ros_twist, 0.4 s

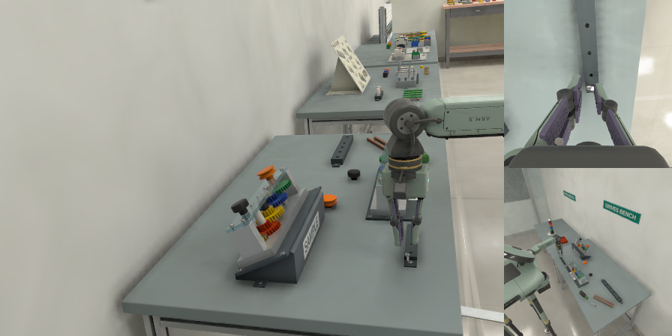R 669 359 60, -1 0 -100, -93 38 0, 18. Base. Camera 915 1337 568, 5 -95 -32, -99 -2 -11

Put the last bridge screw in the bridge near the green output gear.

twist: {linear: {x: 0.002, y: 0.009, z: -0.025}, angular: {x: 0.00, y: 0.00, z: 0.00}}
gripper: {position: 0.018}
cmd_vel: {linear: {x: 0.000, y: 0.000}, angular: {z: 0.000}}
